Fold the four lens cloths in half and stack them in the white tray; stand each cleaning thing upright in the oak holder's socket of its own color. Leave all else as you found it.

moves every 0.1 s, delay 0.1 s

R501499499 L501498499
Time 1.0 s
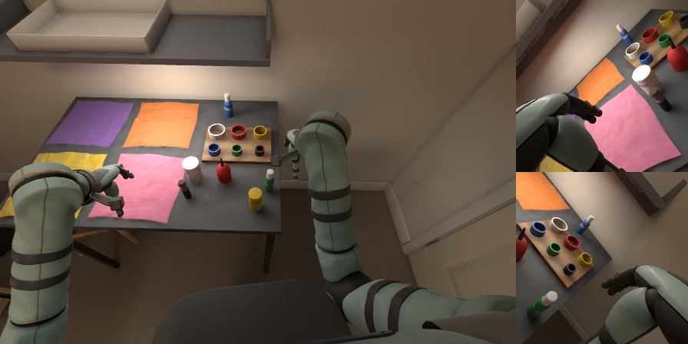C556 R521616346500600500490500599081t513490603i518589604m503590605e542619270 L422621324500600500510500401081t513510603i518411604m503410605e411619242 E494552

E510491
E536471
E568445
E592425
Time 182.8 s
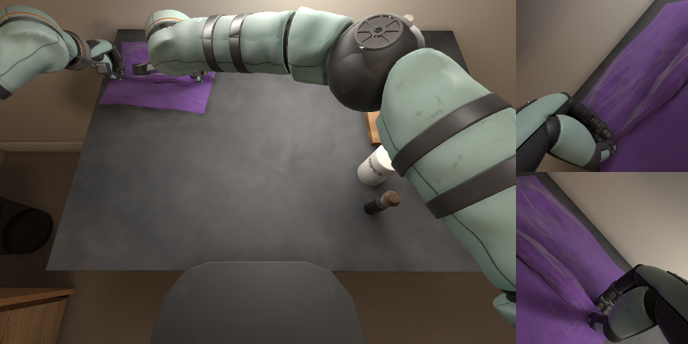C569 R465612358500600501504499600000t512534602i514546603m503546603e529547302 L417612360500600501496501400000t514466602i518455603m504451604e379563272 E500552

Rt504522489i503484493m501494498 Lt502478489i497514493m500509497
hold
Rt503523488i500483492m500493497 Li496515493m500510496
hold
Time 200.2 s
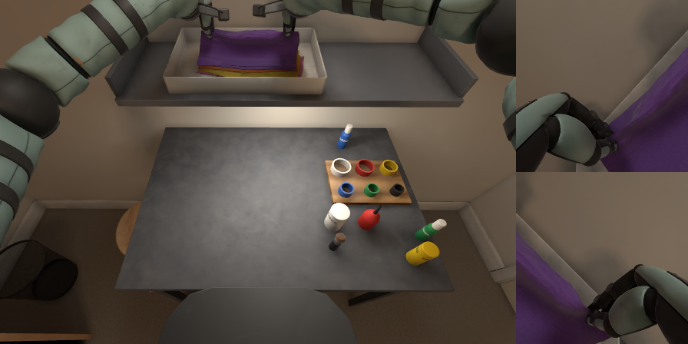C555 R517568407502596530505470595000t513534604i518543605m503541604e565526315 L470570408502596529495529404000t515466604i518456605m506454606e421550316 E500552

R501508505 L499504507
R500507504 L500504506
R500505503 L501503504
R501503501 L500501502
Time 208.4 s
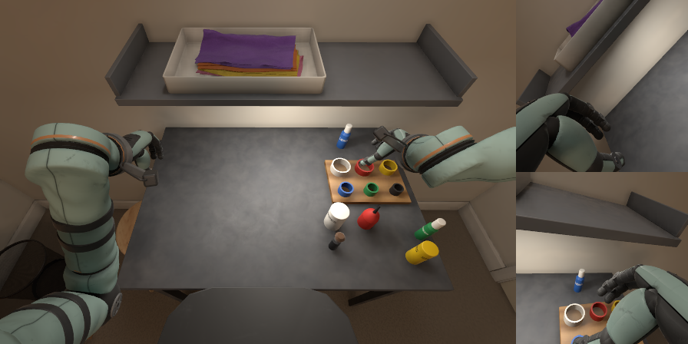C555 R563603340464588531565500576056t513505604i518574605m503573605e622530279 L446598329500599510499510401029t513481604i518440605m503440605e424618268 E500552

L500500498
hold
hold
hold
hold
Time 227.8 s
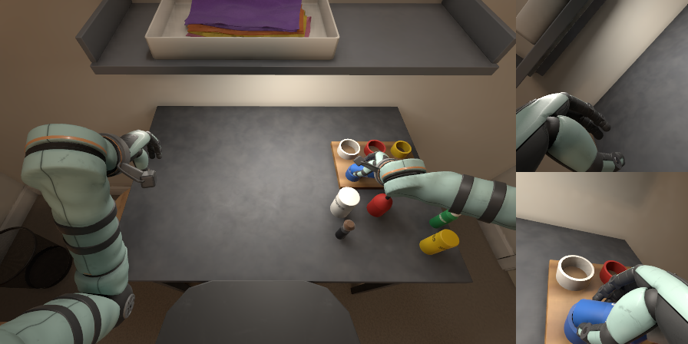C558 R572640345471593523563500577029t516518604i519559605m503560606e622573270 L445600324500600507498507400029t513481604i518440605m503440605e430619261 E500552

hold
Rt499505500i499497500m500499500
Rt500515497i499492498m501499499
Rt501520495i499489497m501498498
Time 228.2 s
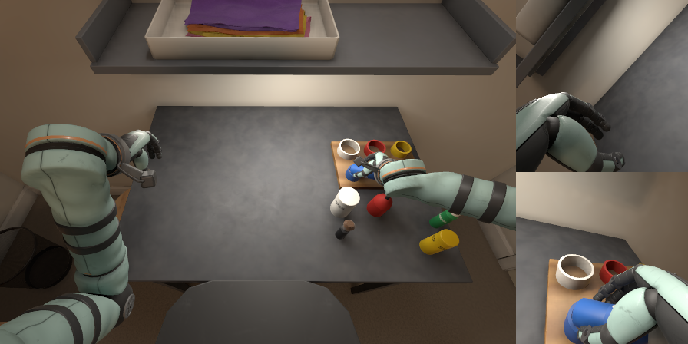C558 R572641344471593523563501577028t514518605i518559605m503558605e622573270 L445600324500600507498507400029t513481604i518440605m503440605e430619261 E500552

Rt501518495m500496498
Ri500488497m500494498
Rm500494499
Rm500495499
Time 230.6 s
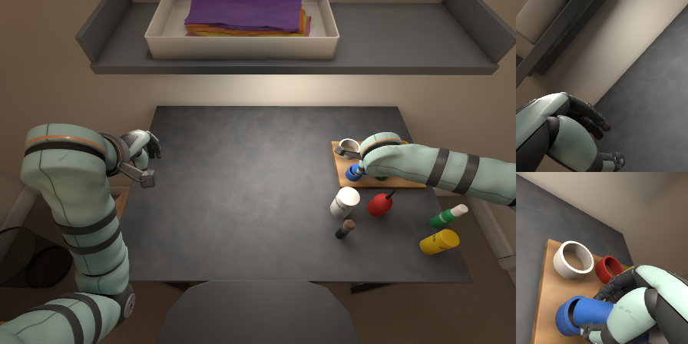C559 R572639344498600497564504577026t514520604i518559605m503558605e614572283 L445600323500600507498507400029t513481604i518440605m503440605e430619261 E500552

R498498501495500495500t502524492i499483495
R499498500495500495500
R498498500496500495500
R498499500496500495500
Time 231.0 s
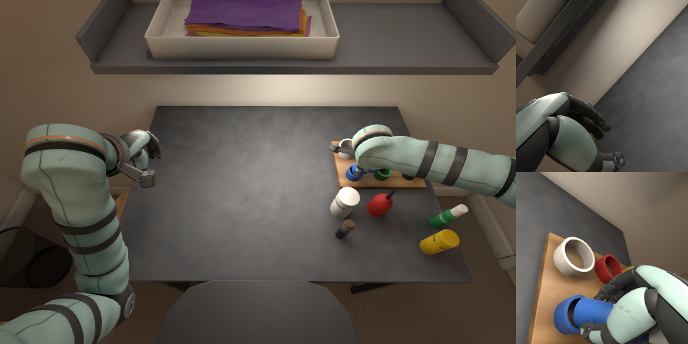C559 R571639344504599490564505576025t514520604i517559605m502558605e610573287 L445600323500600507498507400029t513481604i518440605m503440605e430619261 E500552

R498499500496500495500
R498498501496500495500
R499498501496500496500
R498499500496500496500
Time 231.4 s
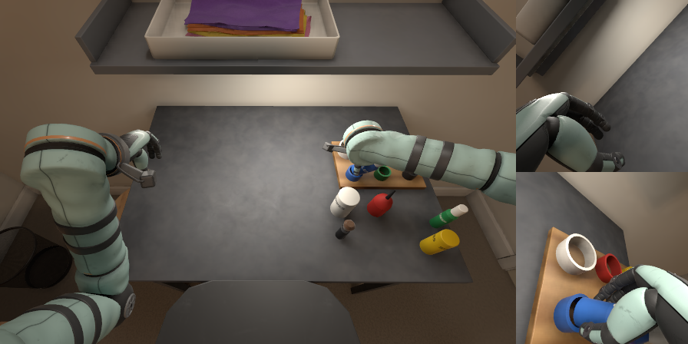C559 R571639345512598483565505576025t514520604i517559605m502558605e607573290 L445600323500600507498507400029t513481604i518440605m503440605e430619261 E500552

R499499500497500497500
R499499500498500498500
R499498499
hold
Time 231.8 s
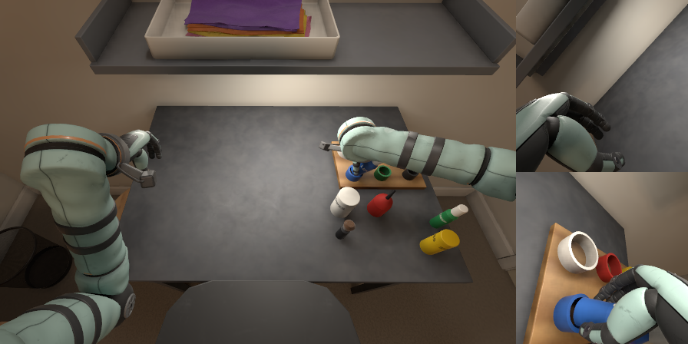C559 R571639345516597479565506576025t514520604i517559605m502558605e605573291 L445600323500600507498507400029t513481604i518440605m503440605e430619261 E500552

hold
hold
R500499499499500499500
R499499500498500498500
R499499500498500497500
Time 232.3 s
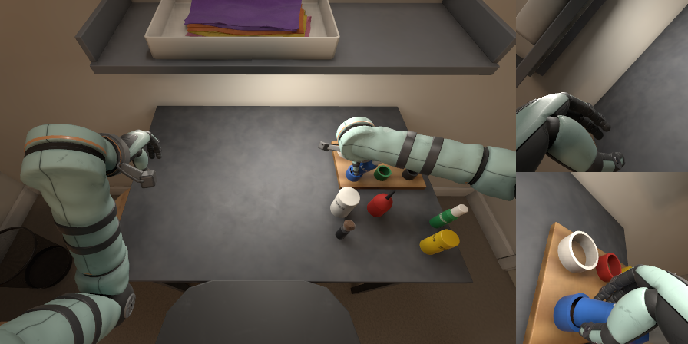C559 R571640345517596478565506576025t514520604i517559605m502558605e604574292 L445600323500600507498507400029t513481604i518440605m503440605e430619261 E500552

R499498500497500497500
R498499500496500497500
R498499500497500496500
R499499500497500496500
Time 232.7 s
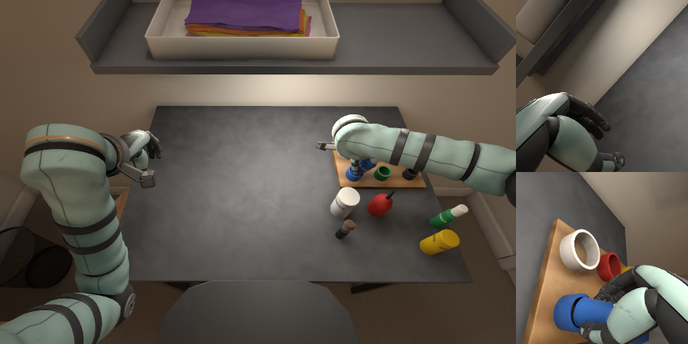C559 R571640345522594473565506575025t514520604i517559605m502558605e602574294 L445600323500600507498507400029t513481604i518440605m503440605e430619261 E500552

R498499500496500496500
R498499500496500496500
R499499500497500496500
R499499500497500496500
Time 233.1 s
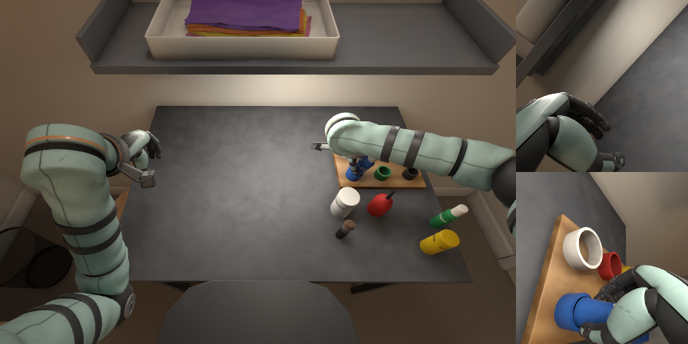C559 R570640346527591468566507575025t514520604i517559605m502558605e598574297 L445600323500600507498507400029t513481604i518440605m503440605e430619261 E500552

R499499500497500496500
R498499500496500496500t501516496i500488497m501495499
R498499500496500496500
R499500500497500496500
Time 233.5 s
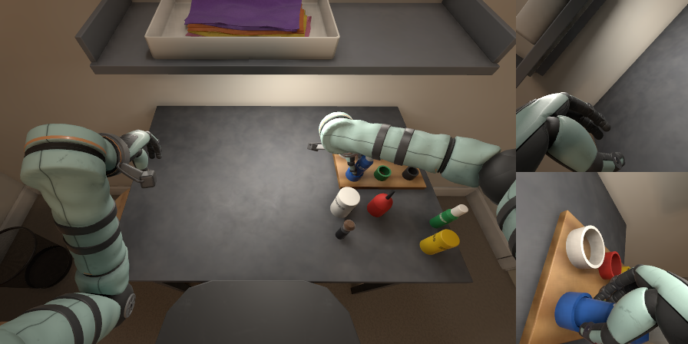C559 R570640346532587463566507575026t514520604i518559605m503558605e594575299 L445600323500600507498507400029t513481604i518440605m503440605e430619261 E500552

R499500500497500497500m500495498
R499499500497500497500
R499499499497500497500
R499499499498500498500
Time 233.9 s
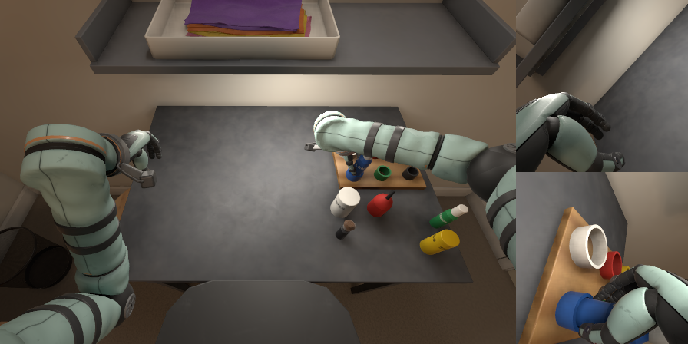C559 R570641346536584459567507574026t514520604i518559605m503557605e591575301 L445600323500600507498507400029t513481604i518440605m503440605e430620261 E500552

R499499499499500499500
hold
R500499499
hold
hold
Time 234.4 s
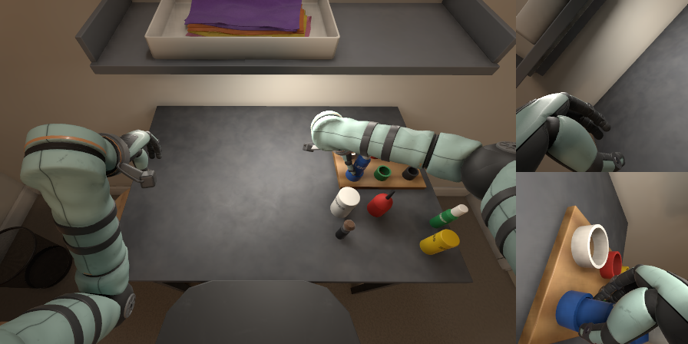C559 R570641346538582458567507574026t514520604i518559605m503557605e591575301 L445600323500600507498507400029t513481604i518440605m503440605e430619261 E500552

Rt501509498i500494499m500498499
Rt500501500i500499500m500499500
Rt500499500i500501500m500501500
Rt500499500i500502500m500502500
Rt500499500i500503500m500503500
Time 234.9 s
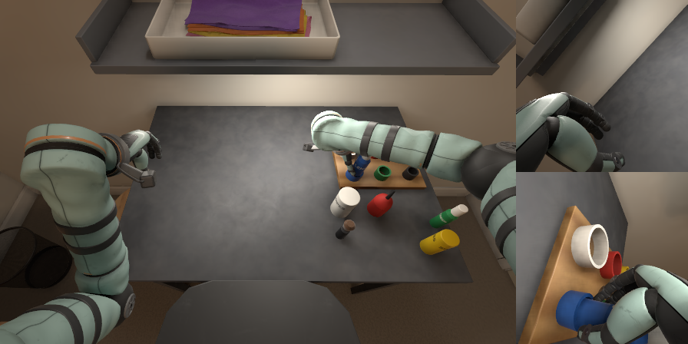C559 R570641346538582458567508574030t514517605i518559605m503559605e591575301 L445600323500600507498507400029t513481604i518440605m503440605e430619261 E500552

Rt500498500i500504500m500503500
Rt500492499i500511500m500509500
R500499499t499491500i500515500m501510500
Rt499493500i500509500
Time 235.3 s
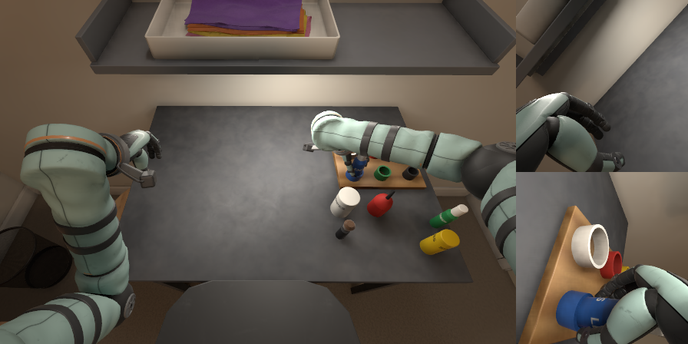C559 R570641346538582458567508574048t513509605i518572605m503568605e590576301 L445600323500600507498507400029t513481604i518440605m503440605e430619261 E500552

Rt499497500i500502500
Ri500498500
hold
hold
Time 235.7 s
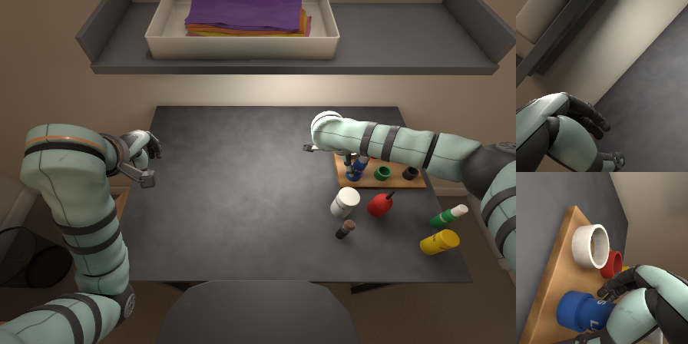C559 R570641346538582458567508574050t513508604i518571605m503570605e590576301 L445600323500600507498507400029t513481604i518440605m503440605e430619261 E500552

hold
hold
hold
hold
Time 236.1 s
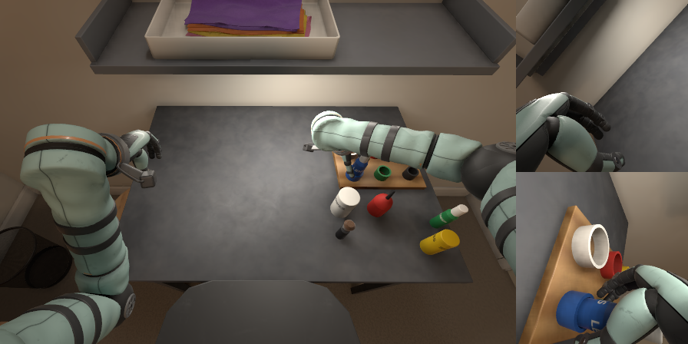C559 R570641346538582458567508574050t513508604i518571605m503570605e590576301 L445600323500600507498507400029t513481604i518440605m503440605e430619261 E500552

hold
hold
hold
R496496503t500499500i500501500m500502500
R491493507t500493500i500507500m500507500
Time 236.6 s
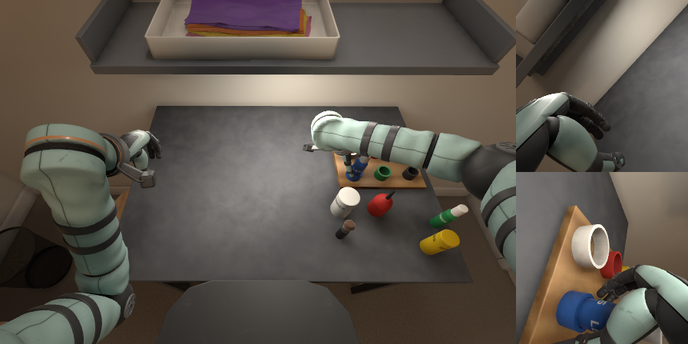C559 R569641347538582458567508574051t513508604i518571605m503571605e590575301 L445600323500600507498507400029t513481604i518440605m503440605e430619261 E500552

R486489510t500490500i500509500m500510500
R481486511
R478485506502497501500
R478485501505493503500
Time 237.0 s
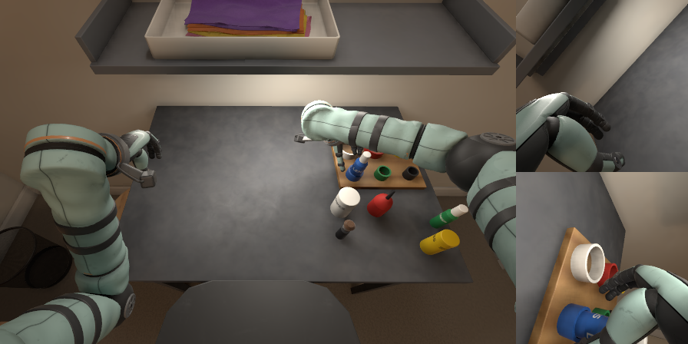C559 R561636351538583459565507575069t513499605i518580605m503580605e584573305 L445600323500600507498507400029t513481604i518440605m503440605e430619261 E500552

R482488498507492504500i500501500
R486490497507491504500
R488492497506490504500
R490493498506491505500
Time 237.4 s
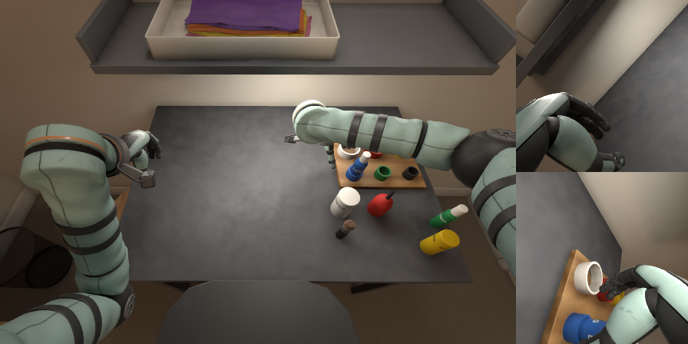C559 R554632351538589473554503584070t513498604i518581605m503580605e587572304 L445600323500600507498507400029t513481604i518440605m503440605e430620261 E500552

R493493498505491505500
R495493497505490505500
R496493496504490505500
R497493494503490506500
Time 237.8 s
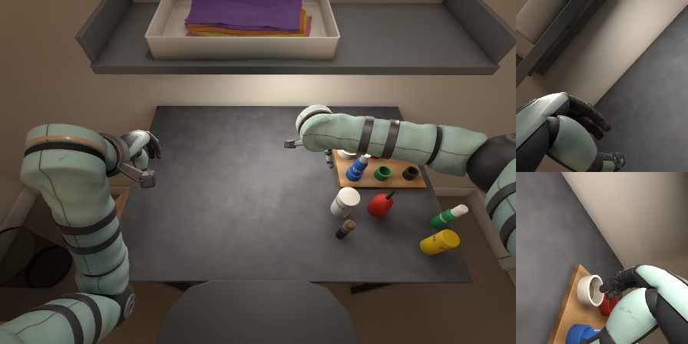C559 R551629351533594487539500592070t513498604i518581605m503580605e592572302 L445600323500600507498507400029t513481604i518440605m503440605e430619261 E500552

R498493491503490507500
R498493490503491507500
R498494488502491507500
R499494486502491508500
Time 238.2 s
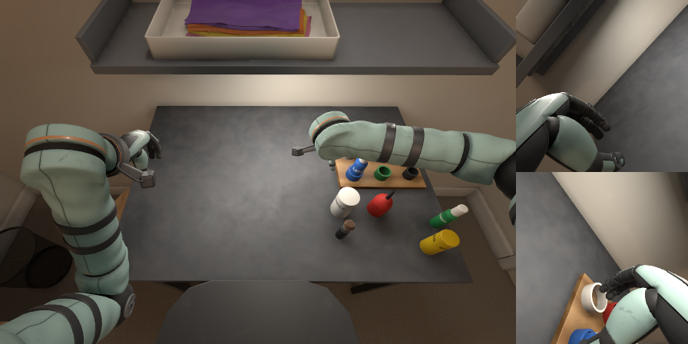C559 R550627346524597495525499597070t513498604i518581605m503580605e601571297 L445600323500600507498507400029t513481604i518440605m503440605e430619261 E500552

R499494486502491508500
R499495485501491507500
R500496484500490507500
R500496485500490508500
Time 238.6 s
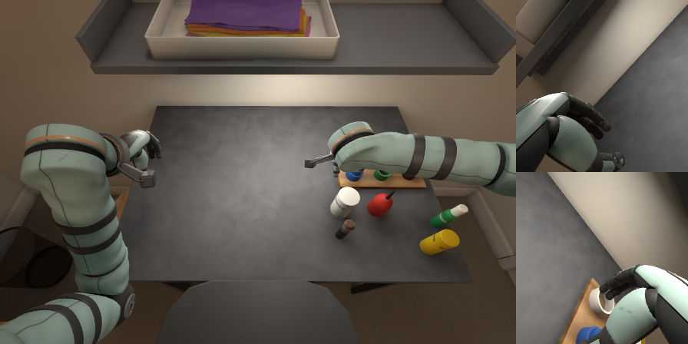C559 R550626341514599499512499599070t513498604i518581605m503580605e609569290 L445600323500600507498507400029t513481604i518440605m503440605e430619261 E500552

R500497485500491508500
R501498485500491508500
R502499485499491508500
R504499484499491507500
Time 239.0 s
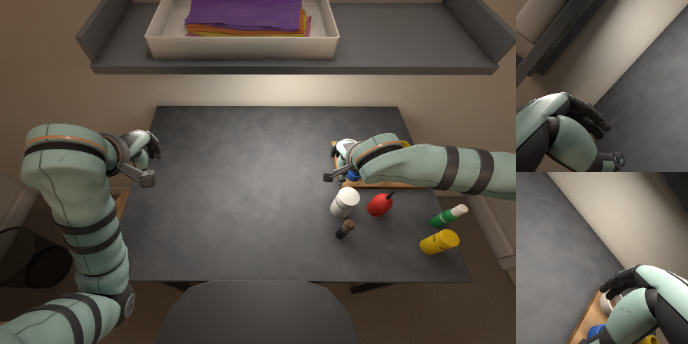C558 R550625335502600500498500600070t513498604i518581605m503580605e617566282 L445600323500600507498507400029t513481604i518440605m503440605e430619261 E500552

R506499484499491507500
R508500483499491508500
R509501483499490508500
R510500483499491508500
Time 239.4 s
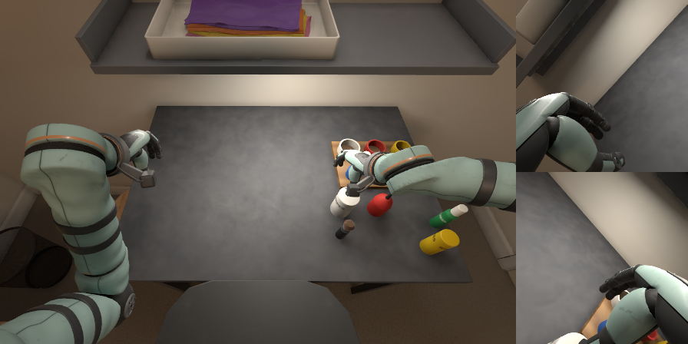C558 R553626327489599498481500598070t513498604i518581605m503580605e624561272 L445600323500600507498507400029t513481604i518440605m503440605e430619261 E500552

R510500484498492507500
R508501486498493506500
R505500490499495504500
R504500493499497503500
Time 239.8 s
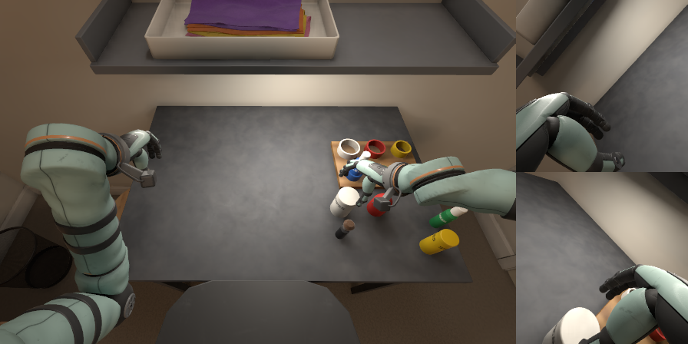C558 R556626322482598495472500596070t513498604i518581605m503580605e628555265 L445600324500600507498507400029t513481604i518440605m503440605e430619261 E500552

hold
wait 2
R499498499
hold
R499501498
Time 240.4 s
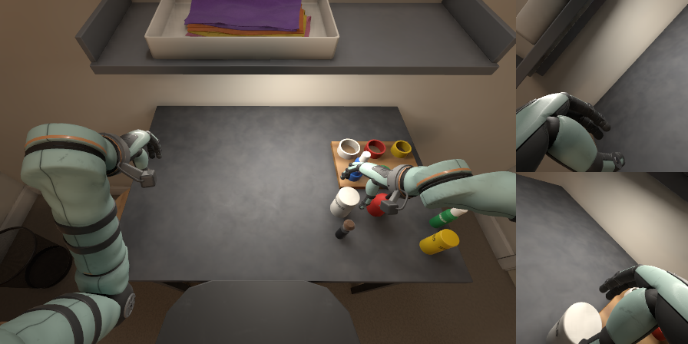C558 R557627321481598494472500596070t513498604i518581605m503580605e629554264 L445600324500600507498507400029t513481604i518440605m503440605e430619261 E500552

R499506498
R499510498501500500500
R498513497e498509502
R498515498
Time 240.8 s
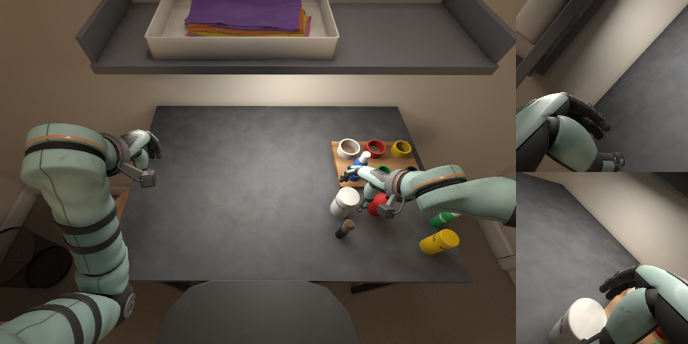C558 R556632320481598495471500596070t513498604i518581605m503580605e628557264 L445600324500600507498507400029t513481604i518440605m503440605e430620261 E500552

R499515499
R500513499
R500510498
R499507499
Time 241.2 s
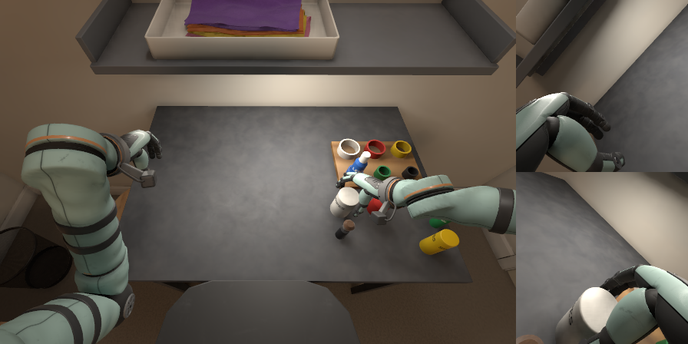C558 R556638320481598495471500596070t513498604i518581605m503580605e627562264 L445600324500600507498507400029t513481604i518440605m503440605e430619261 E500552

R499504499
hold
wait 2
Rt500505500i500494500m500495500
hold
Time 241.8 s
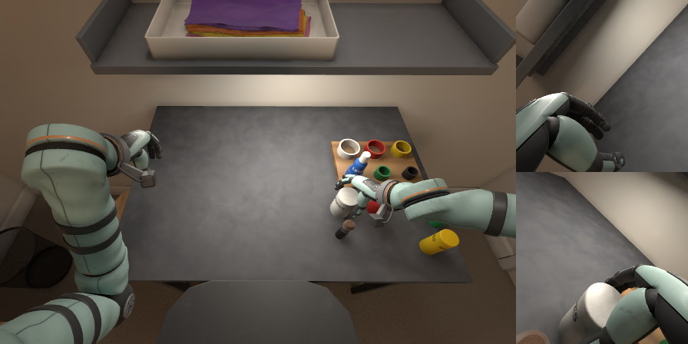C558 R556639320481598495472500596068t513499604i518579605m503580605e627563264 L445600324500600507498507400029t513481604i518440605m503440605e430619261 E500552

Rt500505500i500495500m500495500
Rt500505500i500494500m500495500
R499499499t500505500i500494500m500495500
Rt500505500i500495500m500495500
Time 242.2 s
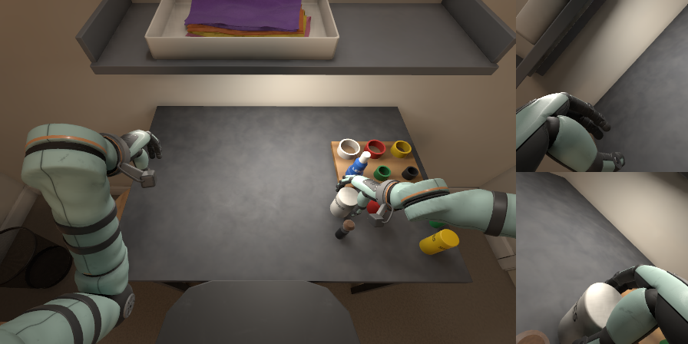C558 R556639320481598495472500596056t513504604i518573605m503574605e627563264 L445600324500600507498507400029t513481604i518440605m503440605e430619261 E500552

Rt500505500i500495500m500495500
Rt500505500i500495500m500495500
Rt500499500i501500500m500495500
Rt500503500i500498500m500499500
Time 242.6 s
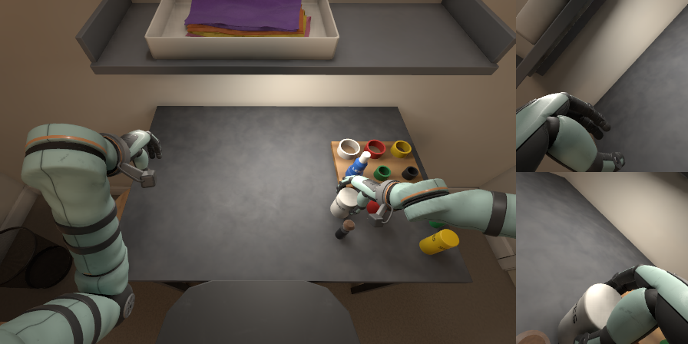C558 R556639320481598495472500596049t513507605i518569605m503568606e627563264 L445600324500600507498507400029t513481604i518440605m503440605e430619261 E500552

Rt500512499i500493499m500498499
Rt501521498i499488499m500495499
Rt501522497i499487499m500494499
Rt501522496i499486498m500492498
Ri500485497m500491498
hold
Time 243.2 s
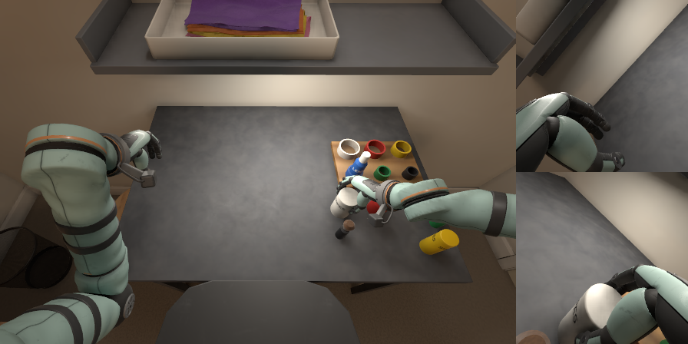C558 R556639320481598495472500596045t513510605i518568605m503568605e627563264 L445600324500600507498507400029t513481604i518440605m503440605e430619261 E500552

hold
R499493500
R498486501500501500500
R496481506500502500500
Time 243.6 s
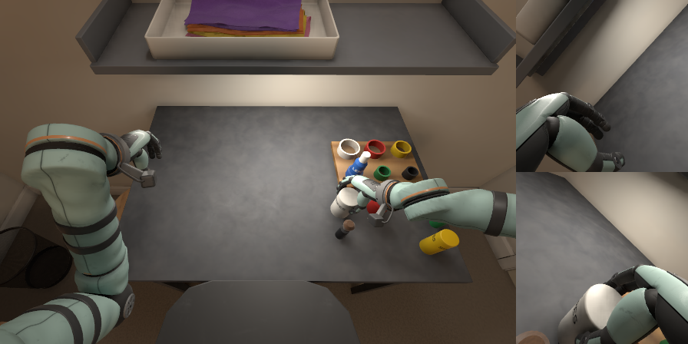C558 R556638320481598495472500596045t513509604i518567605m503567605e627562265 L445600324500600507498507400029t513481604i518440605m503440605e430619261 E500552

R495478511500504500500
R494480517500508500500
R493485521500511500500
R494489523501512500500
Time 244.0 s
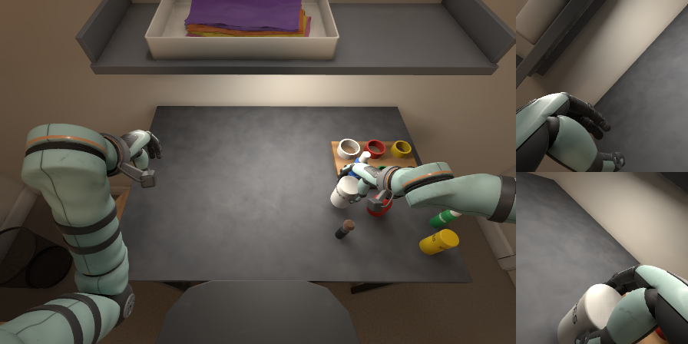C558 R554629328480598497483500599045t512509604i518567605m503567605e626561269 L445600324500600507498507400029t513481604i518440605m503440605e430619261 E500552

R495491522502511500500
R496493522503511500500
R497494521504511500500
R497495520506511500500
